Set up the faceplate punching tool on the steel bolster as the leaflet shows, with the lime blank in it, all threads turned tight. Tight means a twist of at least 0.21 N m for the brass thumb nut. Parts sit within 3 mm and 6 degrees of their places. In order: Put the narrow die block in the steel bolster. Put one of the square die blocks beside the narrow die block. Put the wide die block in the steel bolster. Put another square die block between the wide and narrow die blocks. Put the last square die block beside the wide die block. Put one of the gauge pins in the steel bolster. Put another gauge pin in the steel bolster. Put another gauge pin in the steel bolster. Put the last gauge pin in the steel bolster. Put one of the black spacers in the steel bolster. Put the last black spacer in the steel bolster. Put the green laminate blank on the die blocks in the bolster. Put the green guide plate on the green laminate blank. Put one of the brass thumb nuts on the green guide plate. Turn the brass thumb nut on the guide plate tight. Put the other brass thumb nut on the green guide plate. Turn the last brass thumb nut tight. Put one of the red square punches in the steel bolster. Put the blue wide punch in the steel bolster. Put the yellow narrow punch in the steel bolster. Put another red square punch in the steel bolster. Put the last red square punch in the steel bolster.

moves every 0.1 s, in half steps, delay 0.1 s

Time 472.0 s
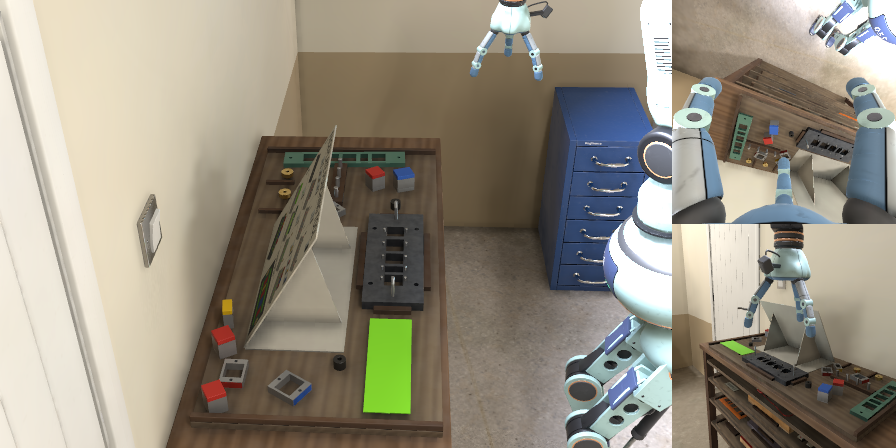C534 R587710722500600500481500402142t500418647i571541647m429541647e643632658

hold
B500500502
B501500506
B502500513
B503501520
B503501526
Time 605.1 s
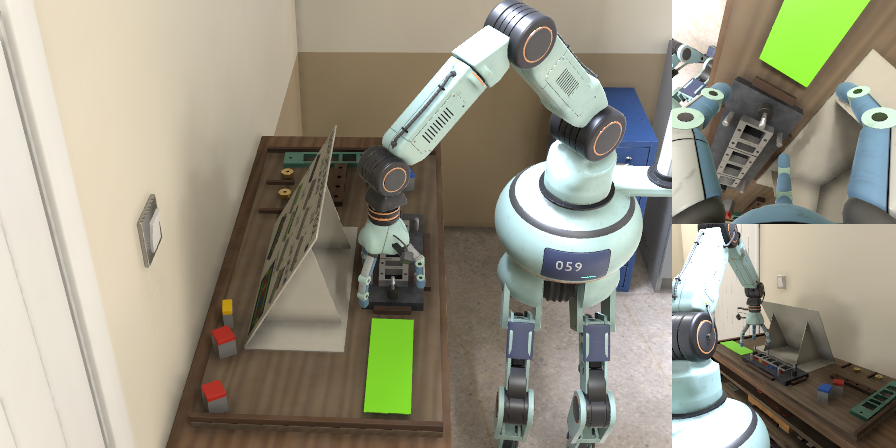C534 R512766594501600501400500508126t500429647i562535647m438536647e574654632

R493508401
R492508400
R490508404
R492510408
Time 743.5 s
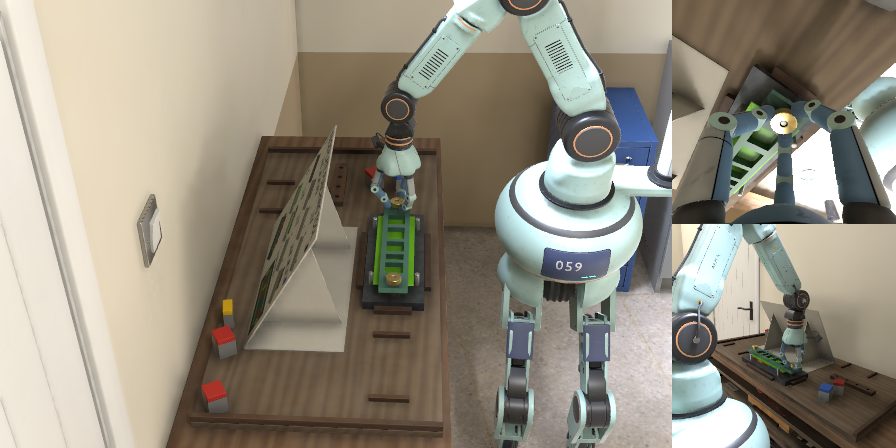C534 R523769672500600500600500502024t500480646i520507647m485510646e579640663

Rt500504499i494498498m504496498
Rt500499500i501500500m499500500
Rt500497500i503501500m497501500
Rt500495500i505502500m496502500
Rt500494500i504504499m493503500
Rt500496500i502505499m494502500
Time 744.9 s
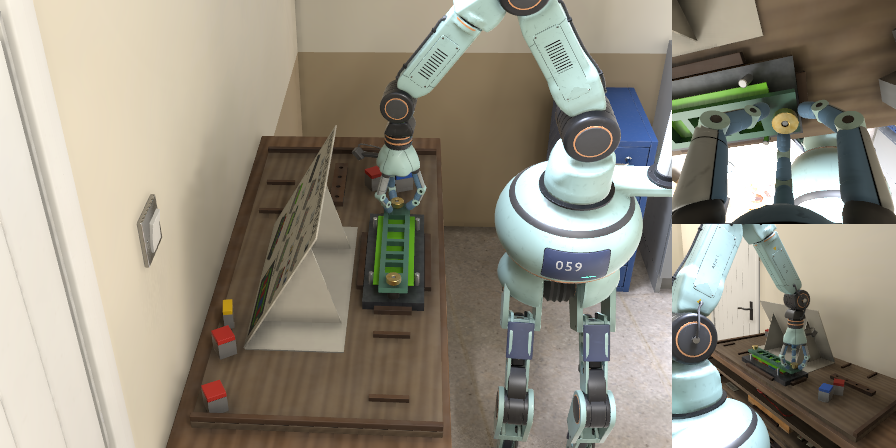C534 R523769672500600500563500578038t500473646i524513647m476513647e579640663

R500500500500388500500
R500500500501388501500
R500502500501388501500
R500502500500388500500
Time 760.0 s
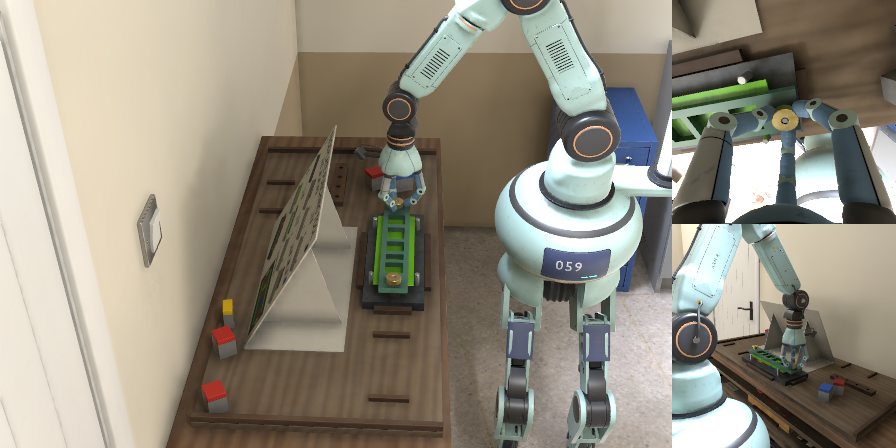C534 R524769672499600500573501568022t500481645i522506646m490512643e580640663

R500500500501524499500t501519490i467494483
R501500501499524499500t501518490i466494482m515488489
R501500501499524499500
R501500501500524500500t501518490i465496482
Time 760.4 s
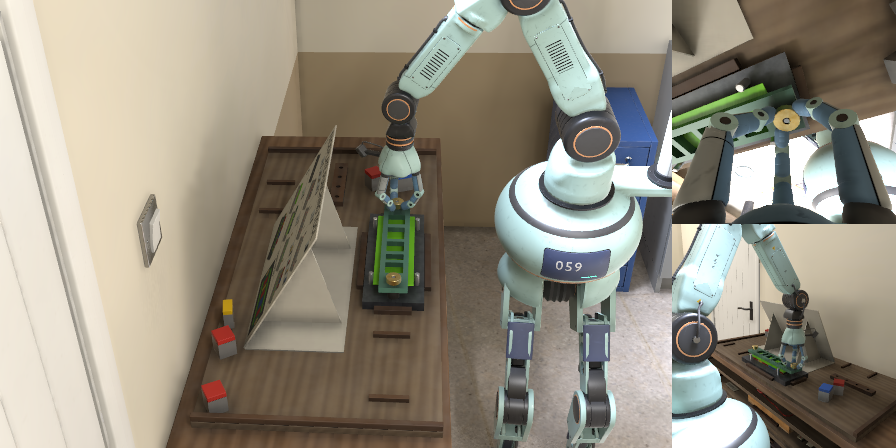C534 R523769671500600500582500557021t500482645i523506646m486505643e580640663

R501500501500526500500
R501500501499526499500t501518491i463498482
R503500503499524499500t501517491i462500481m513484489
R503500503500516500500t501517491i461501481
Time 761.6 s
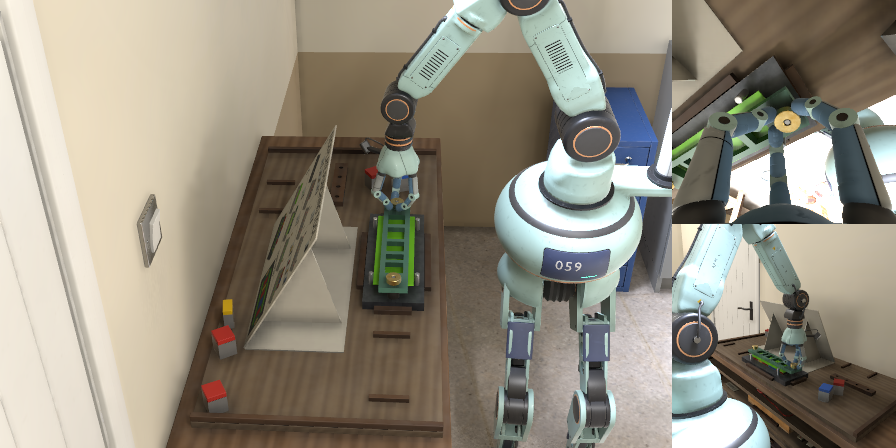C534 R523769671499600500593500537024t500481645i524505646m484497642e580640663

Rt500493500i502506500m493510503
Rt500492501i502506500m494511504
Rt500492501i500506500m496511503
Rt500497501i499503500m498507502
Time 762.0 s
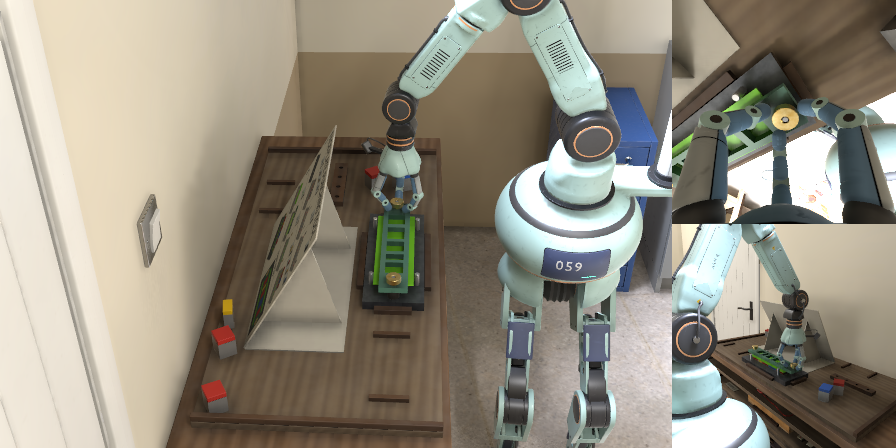C534 R524769671500600500593500536037t500473646i527512646m477508645e580640663

Ri498501500m499505501
hold
Ri499500500
hold
R500498500
R500480500
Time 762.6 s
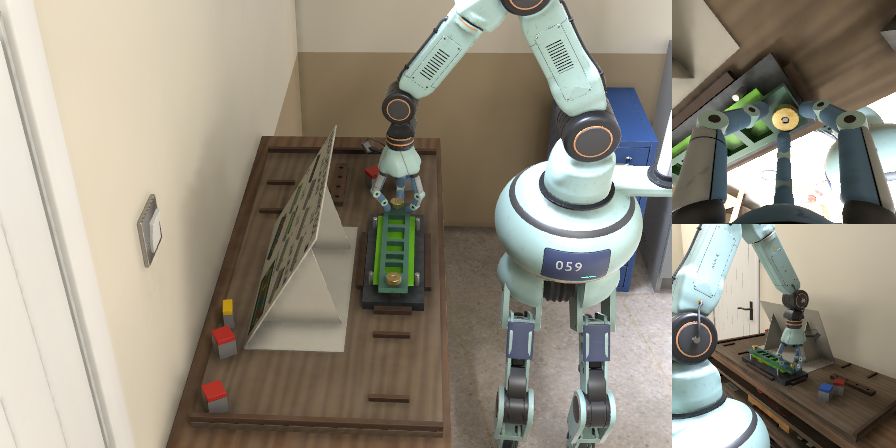C534 R524769671500600500593500536040t500471646i525514646m476514646e580640663

R499464504500498500500t500493500i506504500m494504500
R495466523500480500500t500482500i516509500m483510500
R488476543500458500500t500479500i518511500m481511500
R483490557500444500500m486508500
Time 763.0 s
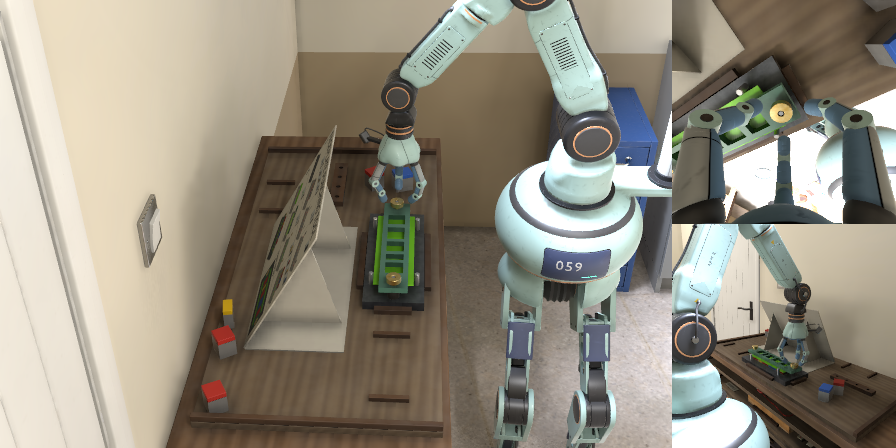C534 R523762675500600500589500546062t500460646i534519647m467519647e583638663

R481502564501438499500i507504500
R482508567501434499500t500498500
R482508567501434501500
R482508567501434501500
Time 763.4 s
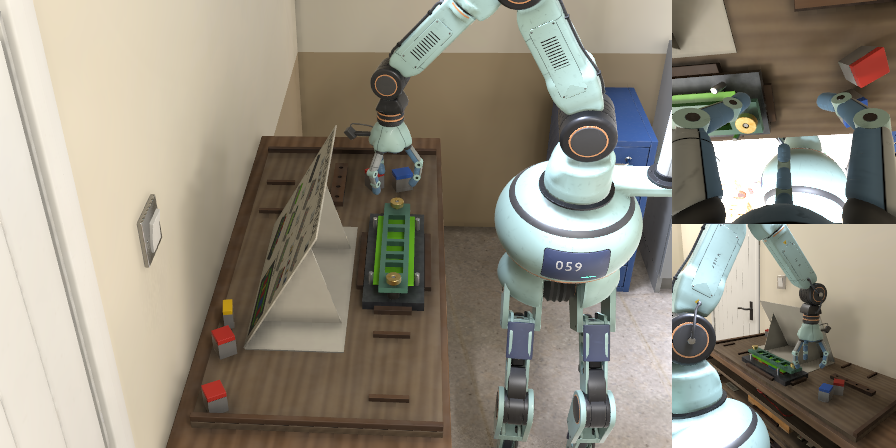C534 R519763689500600500558500581084t500449646i543525647m457525646e580640669

R483508566501434501500
R481508564501434501500
R480508566500434500500
R482508567501434499500
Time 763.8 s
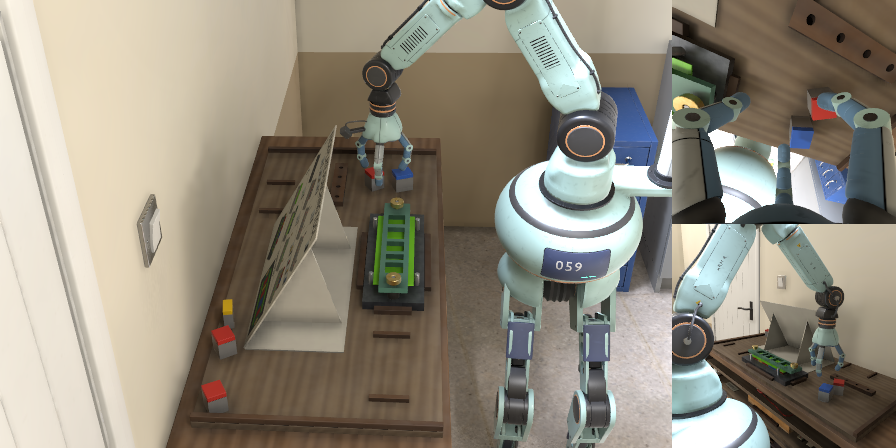C534 R515764703500600499512501599084t500449646i543525647m457525646e575642677

R483508566503436500500
R485510557501442501500
R486514547501452501500
R490516534501466501500
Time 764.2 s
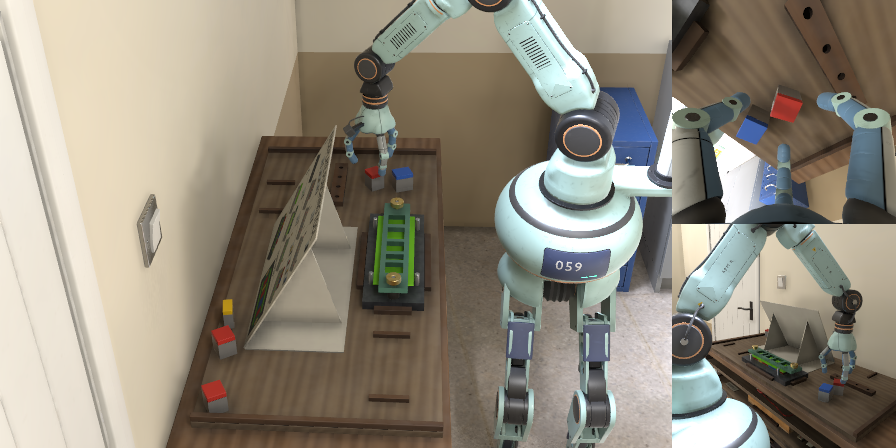C534 R511766717500600500467500594085t500449646i543525647m457525646e570646684

R494518519500480500500
R499512507
hold
hold
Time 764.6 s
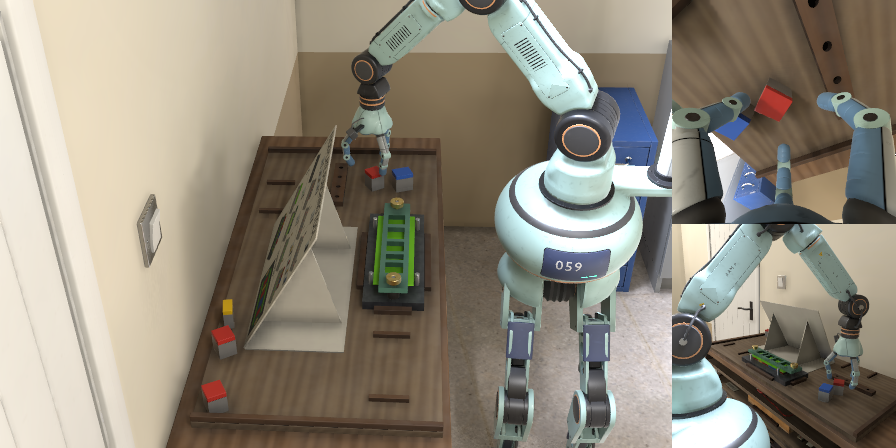C534 R510769720500600499455501589085t500449646i543525647m457525646e567649688

R496512499501498501500
R490524499503496500500
R492528500
R497526500
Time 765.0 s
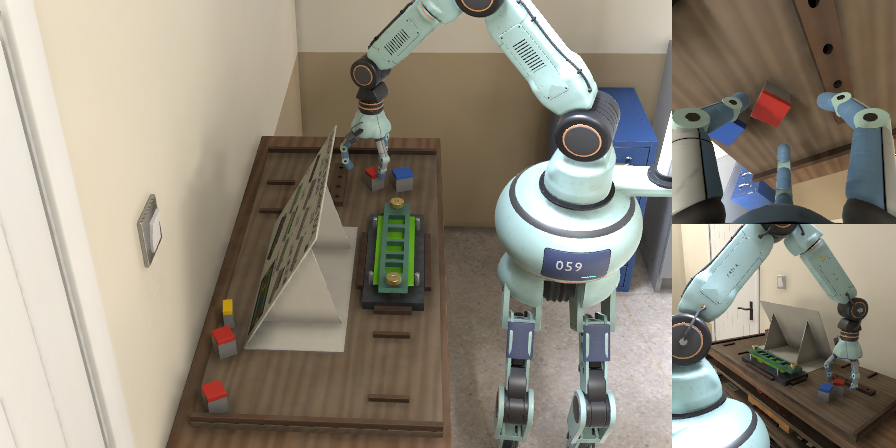C534 R509773720500600501453499588085t500449646i543525647m457525646e565650688

R500514500
hold
hold
Rt500512500i490494500m510494500
hold
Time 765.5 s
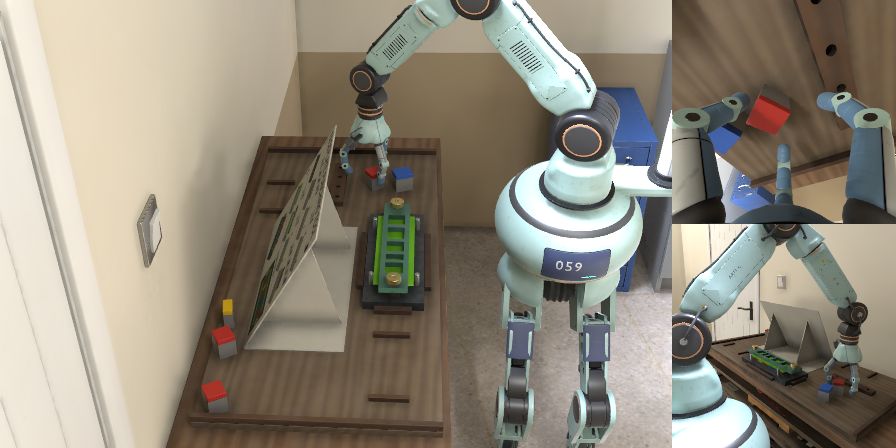C534 R509775720500600501453499588085t500449646i543525647m457525646e563652689

Rt500512500i490494500m510494500
Rt500498500i489494500m510494500
Ri489494500m510494500
Ri489494500m510494500
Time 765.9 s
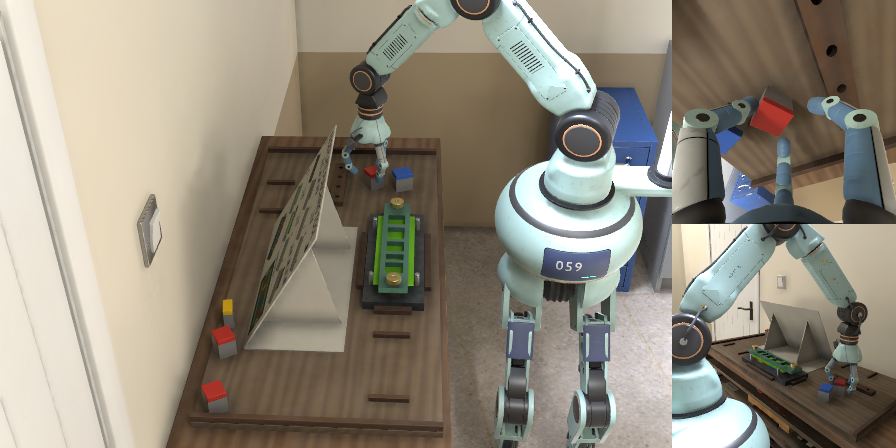C534 R509775720500600501453499588063t500459647i534519647m466519647e563652689

Ri489494500m510494500
Ri489494500m510494500
Ri493496500m510494500
Rt500509499i493495496m507496497
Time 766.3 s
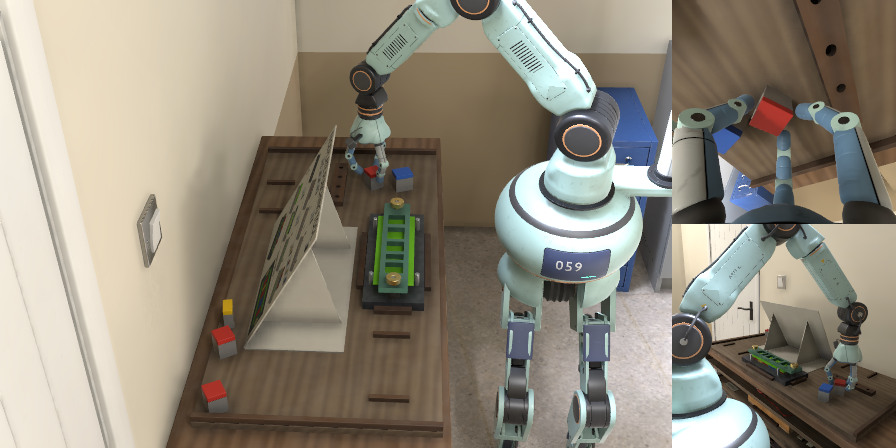C534 R509775720500600501453499589044t500455647i519511647m480511647e563652689

Rt500505500i497498500m504498500
Rt500512500m500500501
Rt500507499i493496497m507495497
Rt500517495i481488487m520488487
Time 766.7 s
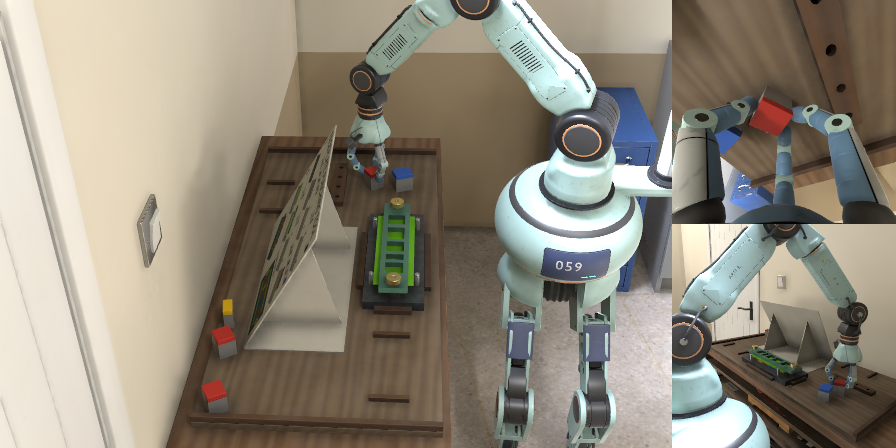C534 R509775720500600501453499589033t500459647i514509647m486509647e563652689

Rt500526490i472482476m529482476
Rt500527489i477483480m524483479
R500500500t500530489i481483484m519483484
Rt500529490i478484482m522483482
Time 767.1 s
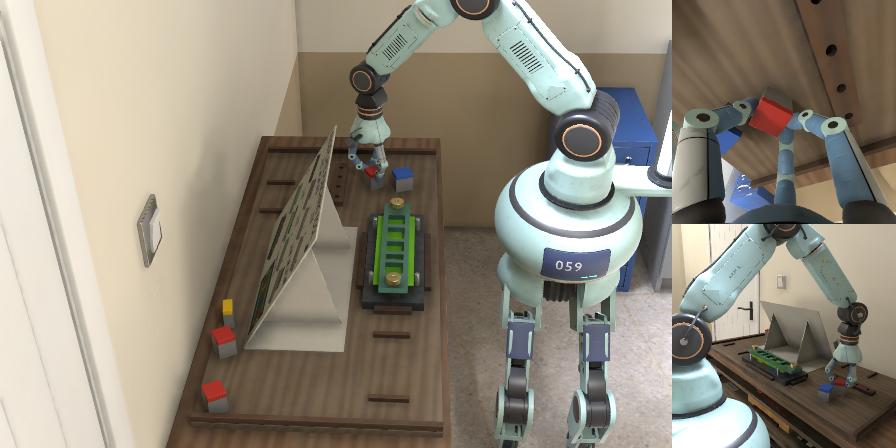C534 R509775720500600501453499589022t500461646i505507642m495507642e563652689

hold
Ri478483481m522483481
Rt500528490m522483480
R500494500
R500482500
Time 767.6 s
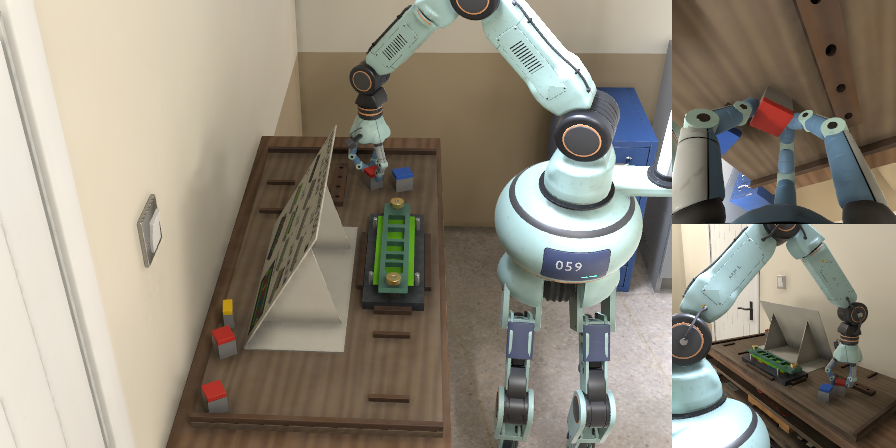C534 R509775720500600501453499589022t500461646i505508643m495508643e563652689

R504468490500496500500
R510456468500486500500
R518448445500474500500
R525448425500466500500
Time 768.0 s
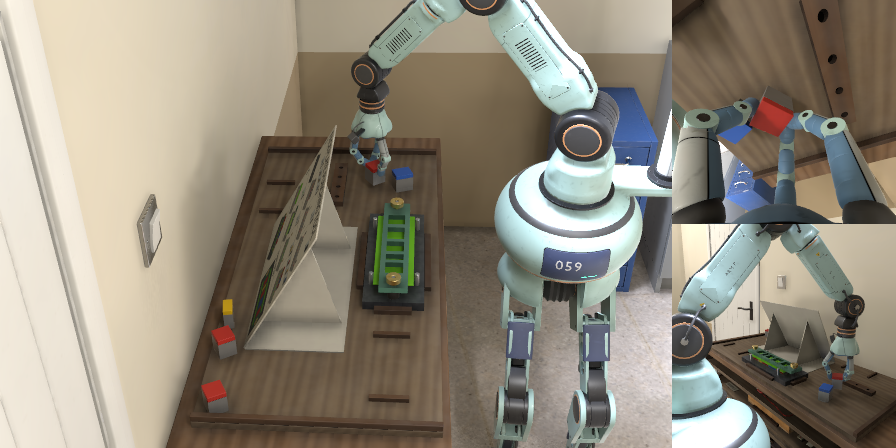C534 R510770717500600501449499586022t500461646i505508643m495507643e567649686

R529452415499460499500
R527456411499458499500
R523460410499456499500
R520466407499456499500
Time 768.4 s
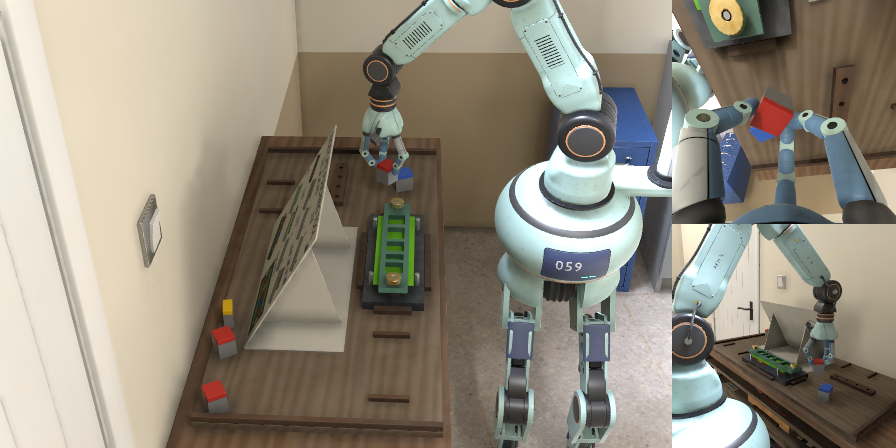C534 R516759697500600501424499565022t500461646i505507643m495507643e578641675

R514474402499454499500
R507482398499452499500
R503490402499452499500
R499496409499456499500
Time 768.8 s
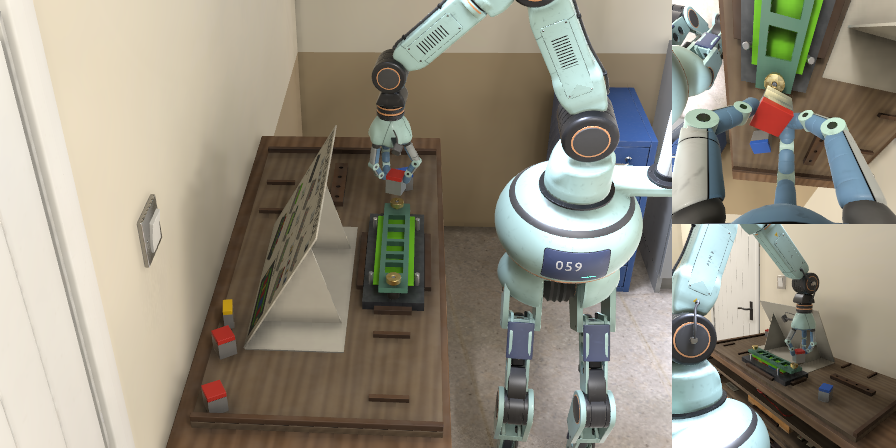C534 R519754679500600501408499539022t500461646i505508643m495507643e585637665

R498506425499464499500
R498518443497472500500
R498526463497482500500
R499526483499492499500
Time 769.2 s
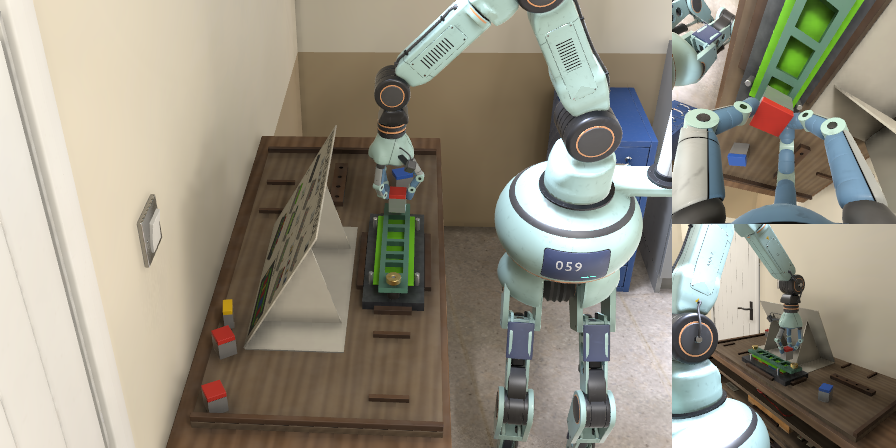C534 R518757661500600500401499510022t500461646i505508643m495507643e586638660

R500518494
R500508500
hold
hold
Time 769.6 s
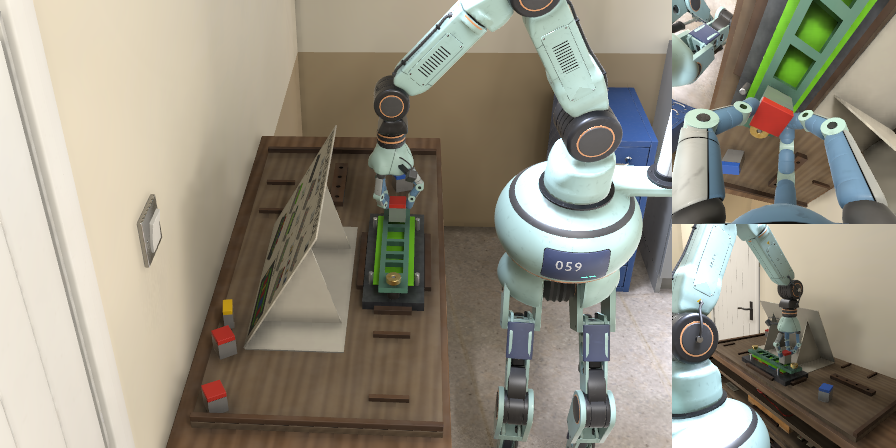C534 R518761660500600500400500508022t500461646i505508643m495507643e583639658

hold
R501496501504500504500
R501496501510500509500
R503496500510500512500
R501498499509500511500
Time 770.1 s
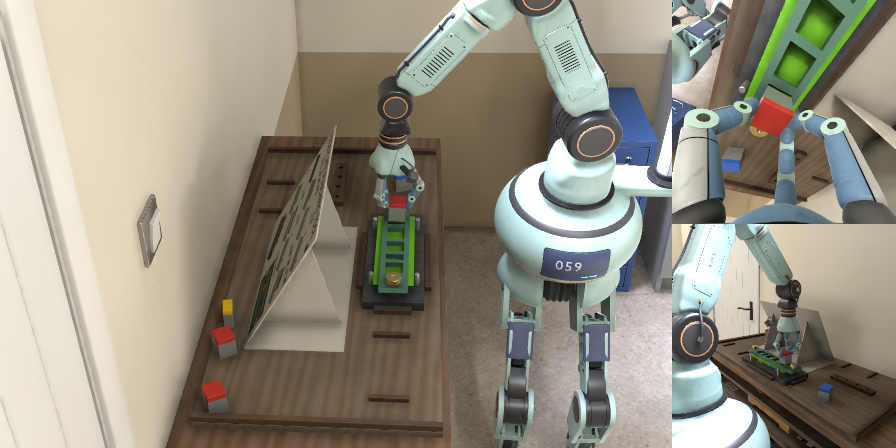C534 R518761660498600503400497508022t500461646i505508643m495507643e584639658

R503502500
R501506499
R503504494
R504502493
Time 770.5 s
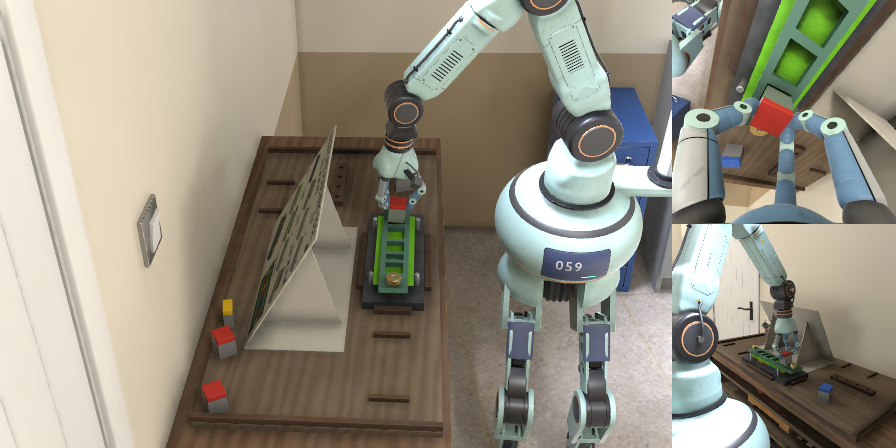C534 R519761660491599508401491508022t500461646i505507643m495507643e586638657

R504500496497500497500
R500502500496500496500
R499504501496500496500
R497506503494500495500
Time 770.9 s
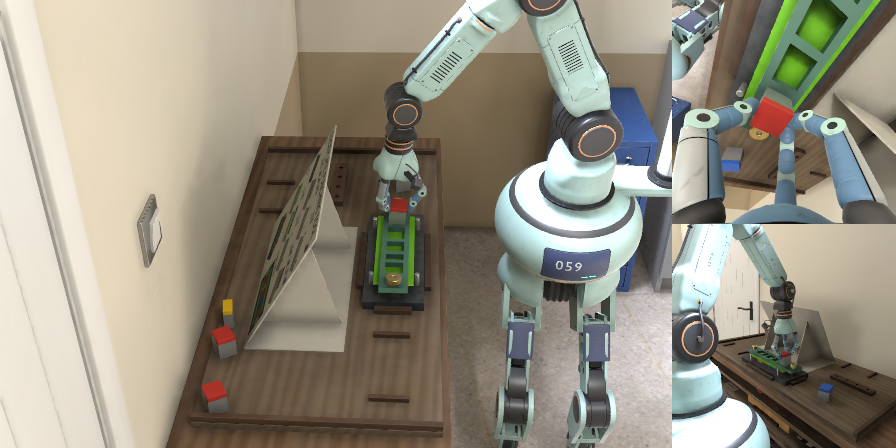C534 R519762659492599507401492508022t500462646i505508643m495508643e585638657

R497506506491500492500
R496508507490500491500
R497510506493500493500
R497510503496500496500
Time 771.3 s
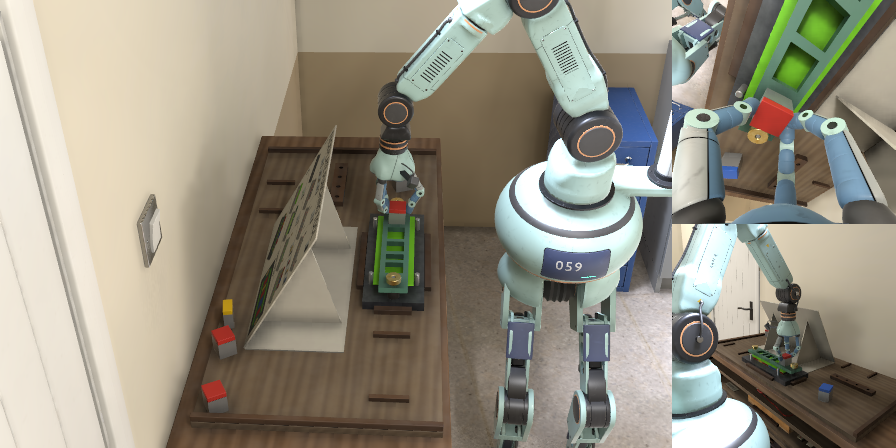C534 R518764660497600501400497508022t500461646i505508643m495508643e581640658

R499506501
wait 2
R500502500t500515496i488491491m512491491
Rt500499500i499500500m501500500
Rt500498500i502501500m498501500
Rt500496500i503502500m497502500
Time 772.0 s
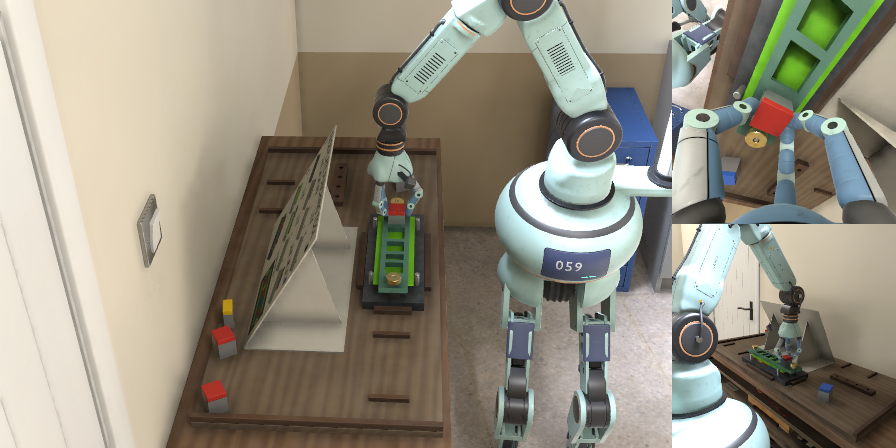C534 R518766661500600499400500508023t500460646i506508643m494508643e579641659

Rt500491500i515507501m485507501
Rt500484500i527513503m472513503
Rt500491500i526511503m474511503
Rt500500501
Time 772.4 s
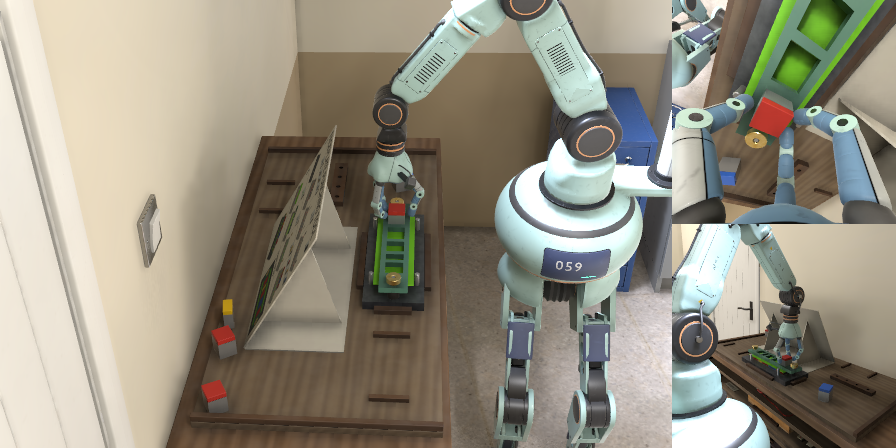C534 R518766661500600499400500508049t500450646i519514645m481514645e579641659

Rt500507500
Rt500509500m497501500
Rt500508500
Rt500505500i501500500
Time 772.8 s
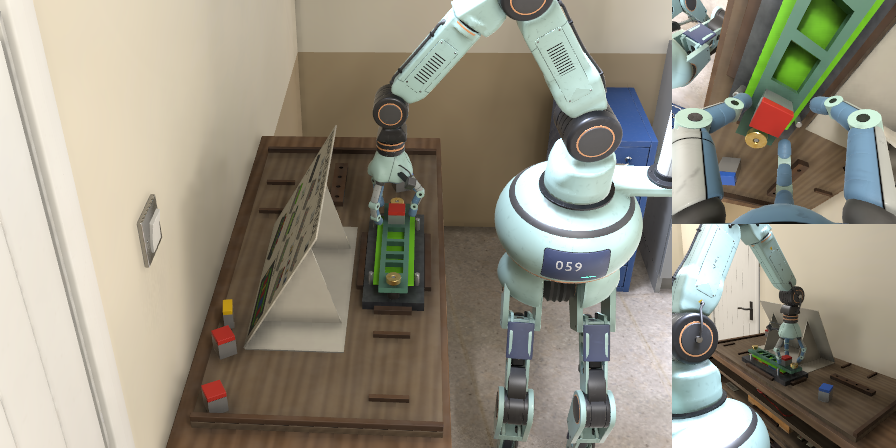C534 R518766661500600499400500508071t500452647i536521646m465521647e579641659

Rm499500500
hold
hold
R500480500
R500462506500502500500
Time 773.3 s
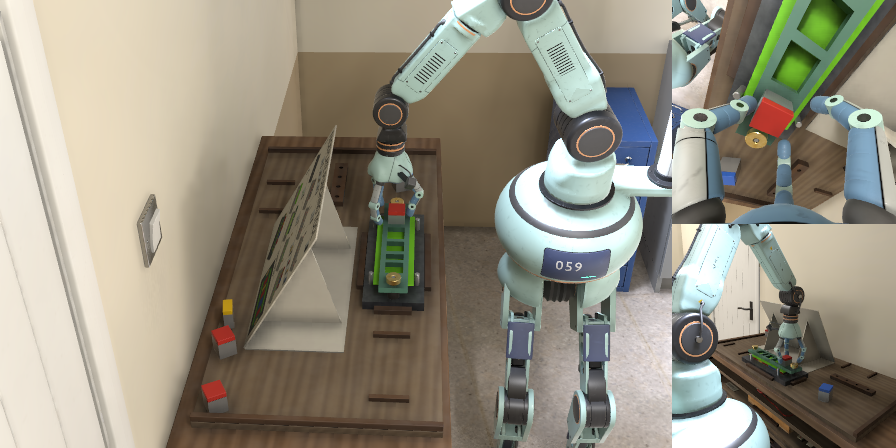C534 R518766661500600499400500508069t500457647i536521646m464521646e579641659

R507456528500516500500
R511464553500532500500t500494500i506503500m495503500
R515486579500546500500t500492500i507504500m493504500
R515506596501558499500
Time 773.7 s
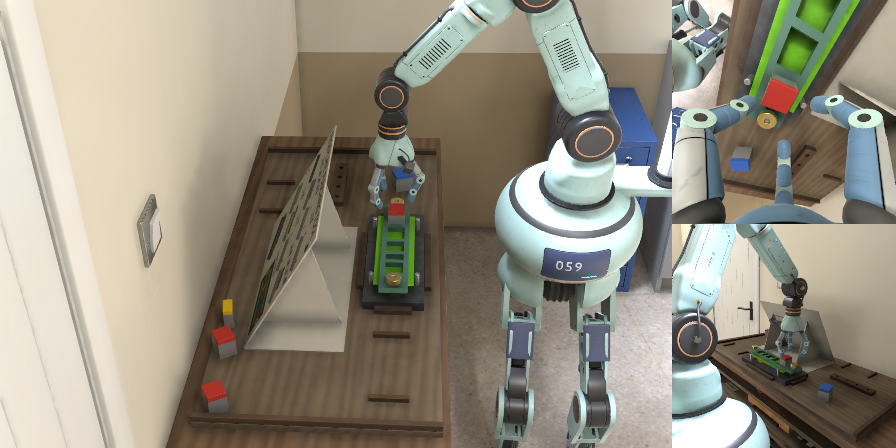C534 R519758666499600498402500520071t500456647i537522646m463522646e585638661

R517518603501562499500
R518520604501562499500i502501500
R520520603501562499500
R518518601501560499500
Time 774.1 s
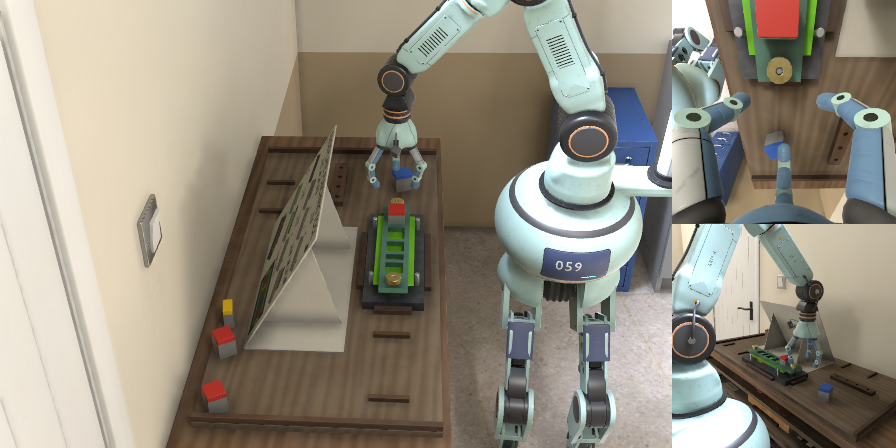C534 R523760688500600499421500561084t500450647i543525646m457525646e583638670

R517518597501558499500
R515518593503556500500
R513518577503548500500
R511518562503538500500
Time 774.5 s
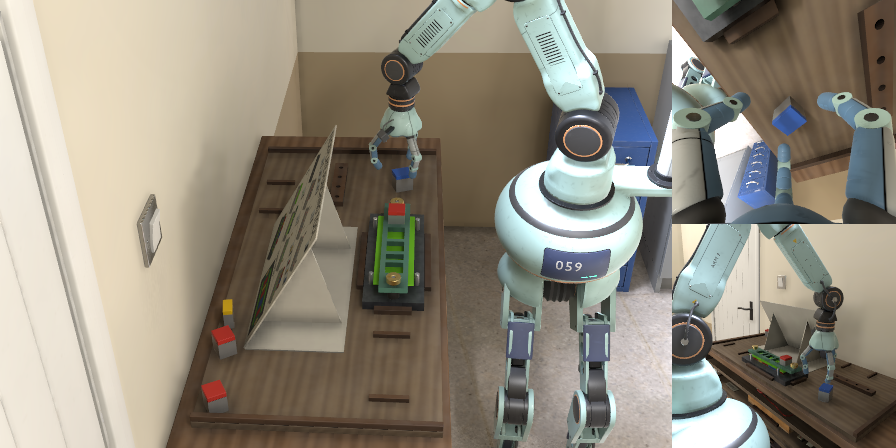C534 R527764709500600499455501589084t500449647i544525646m457525646e580640680

R507520539503524500500
R505520521501512499500
R502512507
R500504503
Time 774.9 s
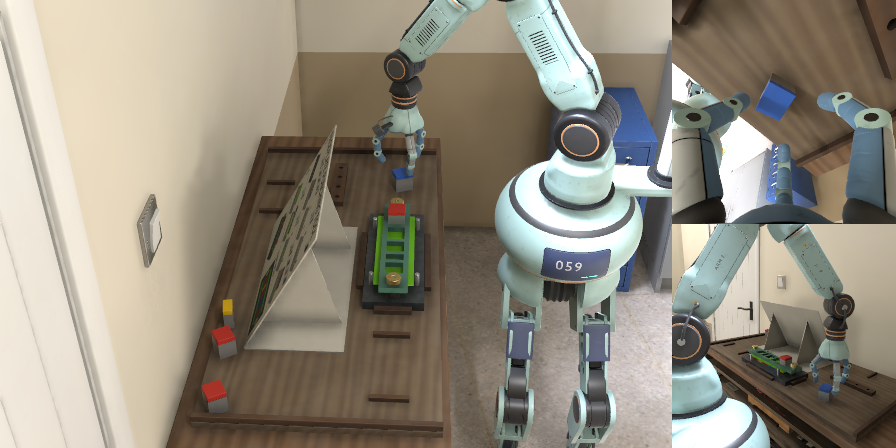C534 R529769719500600500474500597084t500449647i544525646m457525646e577642686

R500500500501500501500
hold
hold
R493506499500498500500
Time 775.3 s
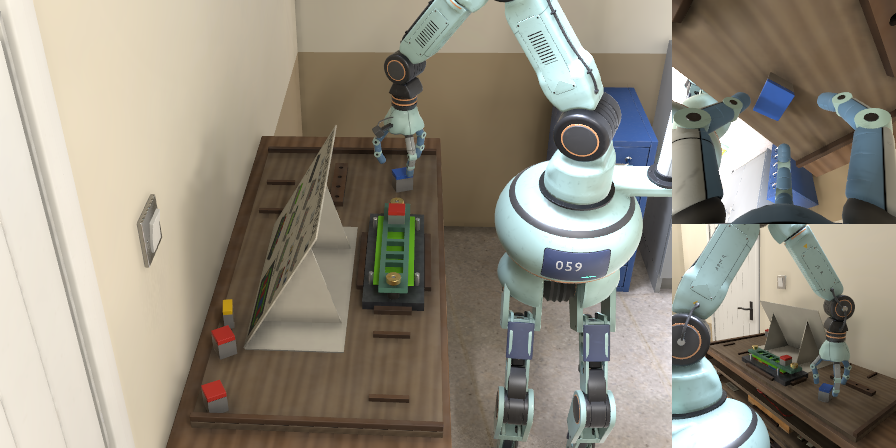C534 R529769719500600500474500597084t500449647i544525646m457525646e577642686

R486512498
R489518498
R496522499
R500522500
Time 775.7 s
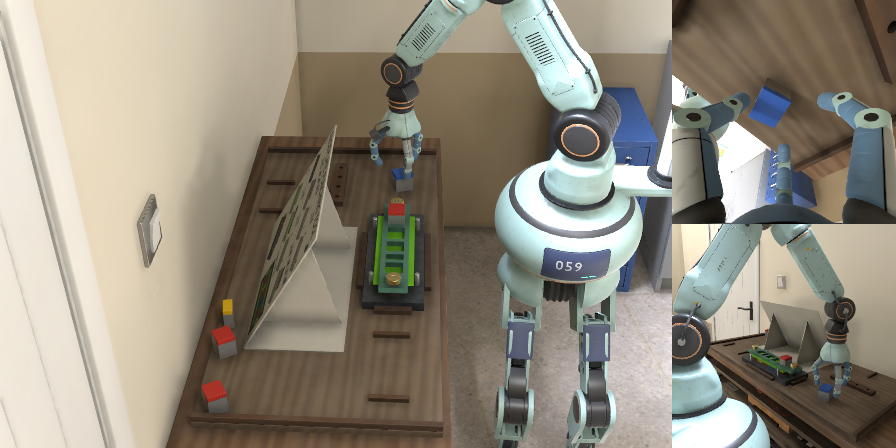C534 R527771719500600500474500596084t500449647i544525646m457525646e575644686

R500518500
R500510500
hold
hold
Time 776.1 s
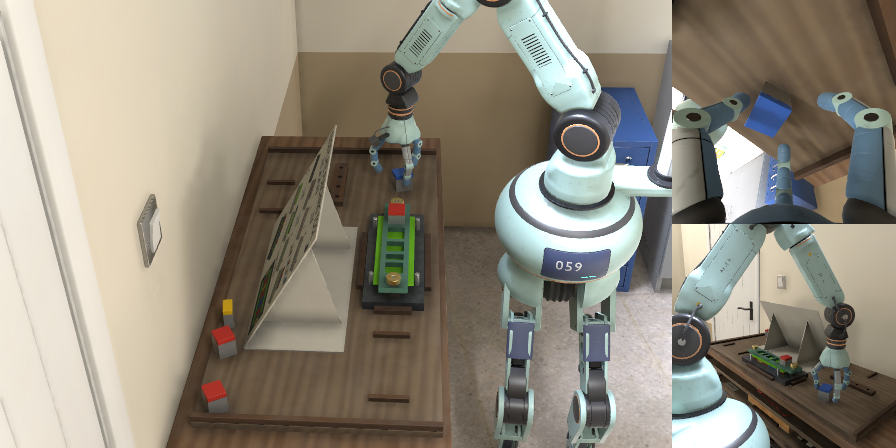C534 R527775719500600500474500596084t500449647i544525646m457525646e572645688

Rt500506500i495497500m505497500
Rt500512500i489494500m510494500
Rt500512500m510494500
Rt500504500i490494500m510494500
Rt500498500i490494500m510494500
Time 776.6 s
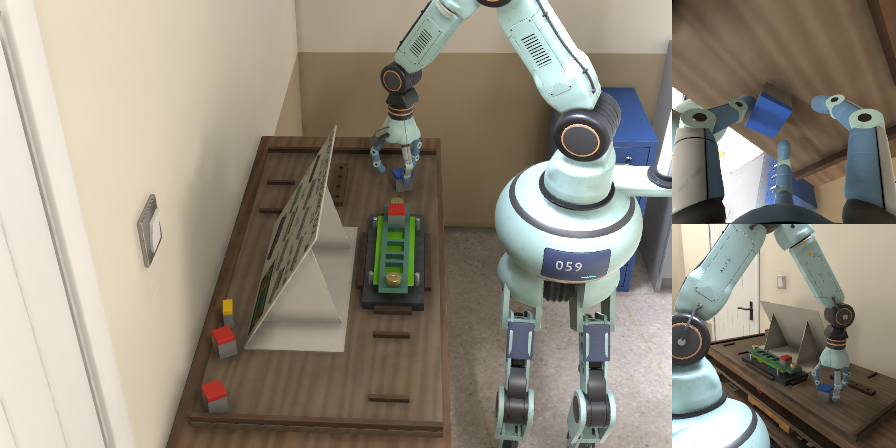C534 R527775719500600500474500596068t500457647i536521646m464521647e572645687

Ri490494500m510494500
Ri490494500m510494500
Ri490494500m510494500
Ri490494500m511494500
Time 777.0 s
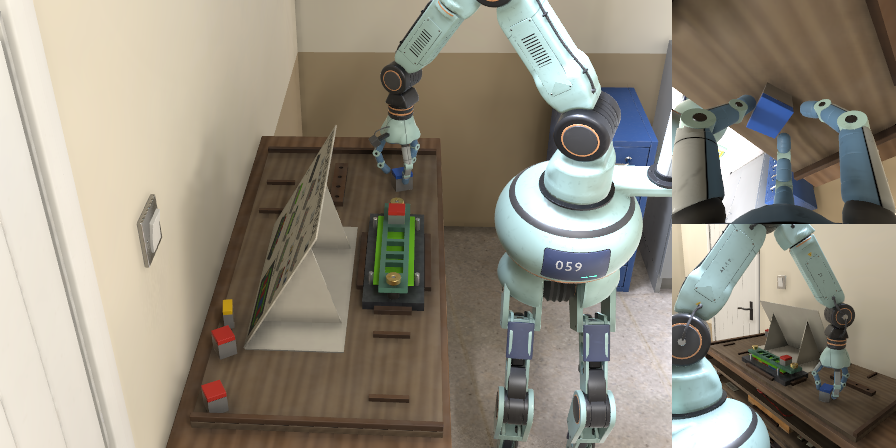C534 R527775719500600500474500596051t500455647i524514647m476514647e572645688

Rt500504499i497498499m503498499
Rt500515497i488493493m512493493
Rt500510500i496498500m503498500
Rt500506499i494496498m507496498
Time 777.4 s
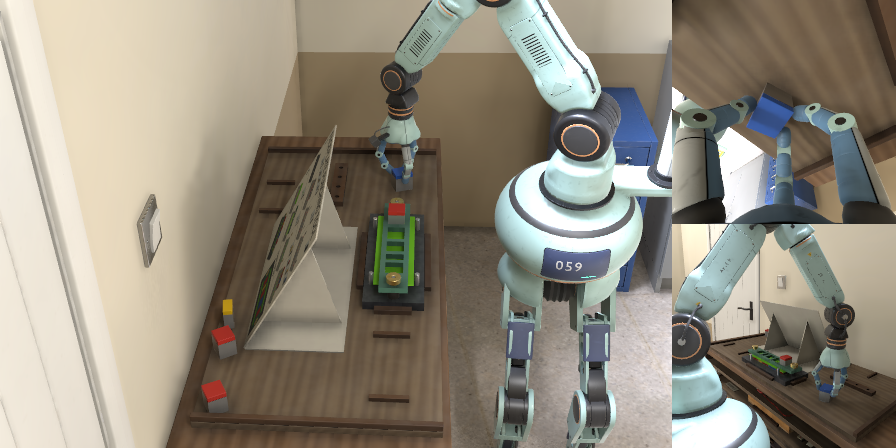C534 R527775719500600500474500596038t500457647i517510646m484509646e572645688

Rt500515496i486490492m515489491
Rt500526490i475483480m526483479
Rt500527490
Rt500530489i481483484m519483484
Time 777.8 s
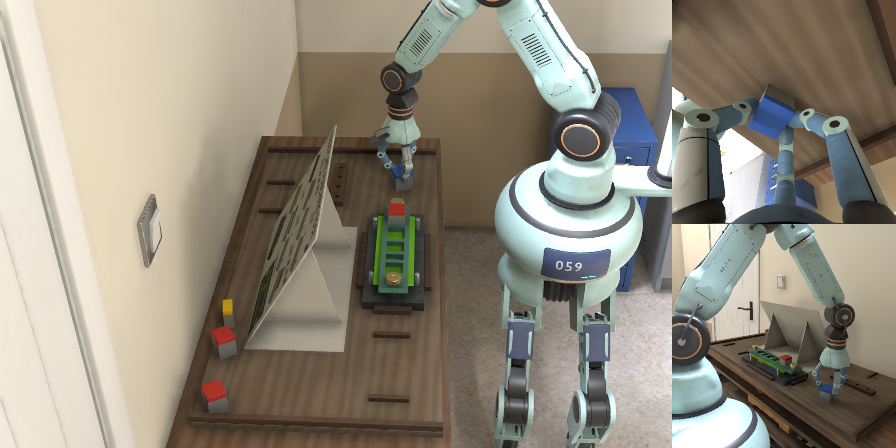C534 R527775719500600500474500596023t500461646i506507642m494507642e572645688

Ri482482485m518482485
Rm517481484
Ri482481484m517480484
hold
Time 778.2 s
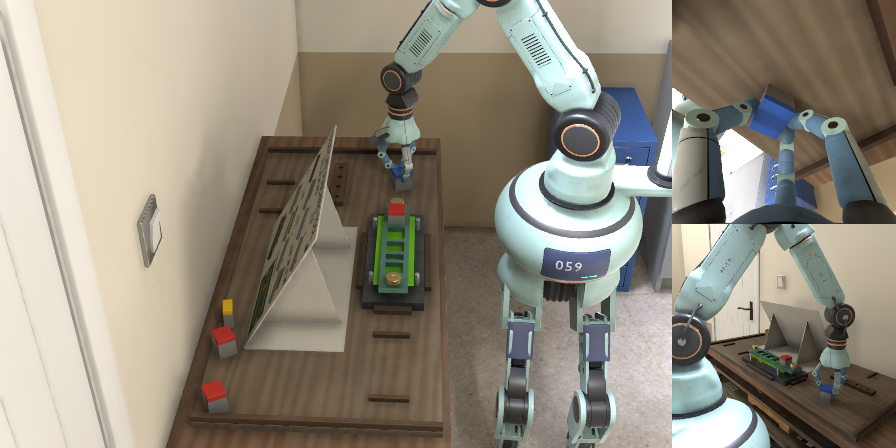C534 R527775719500600500474500596022t500462646i506508643m495508643e572645688

R501498499t500528490i483480484
R501488499
R500470500
R500444497500498500500t500529489i484481484m516480484
